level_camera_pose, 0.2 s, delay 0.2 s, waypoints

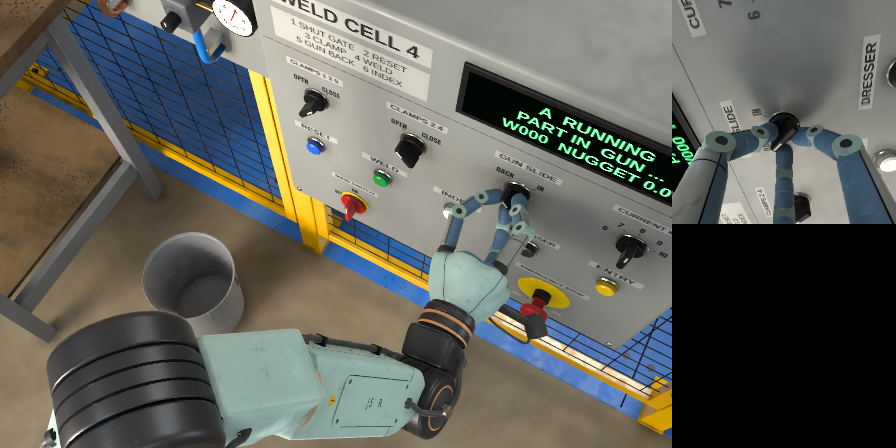R 166 750 362, 49 0 87, -56 77 32, 15, tips 0 -15 147, 10 11 145, -13 8 146. Camera 1941, -4 91 42, 100 5 0
R541688340549500587444577532015t500500500i500500500m500500500

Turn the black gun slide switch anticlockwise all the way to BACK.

R539688334549500587444576532075t500470500i530512501m474515501
